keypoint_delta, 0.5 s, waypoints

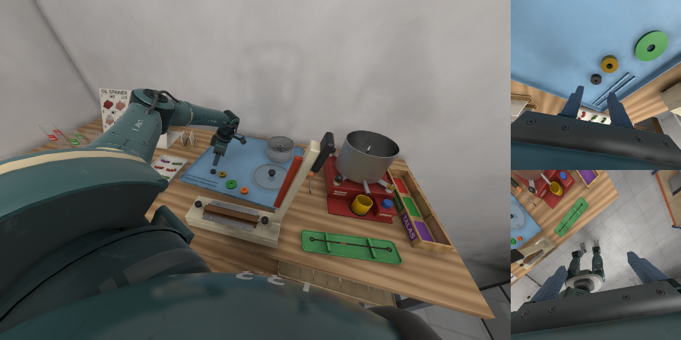R 365 37 58, 0 100 0, 77 0 -63, 110. L -179 497 606, -38 92 -1, -2 -2 -100, 44. Base. Head 39 43. Camera 1424, 0 68 73, 100 0 0

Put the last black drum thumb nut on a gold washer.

R500500500 L476563498500501503499498503 B500500500 E500500
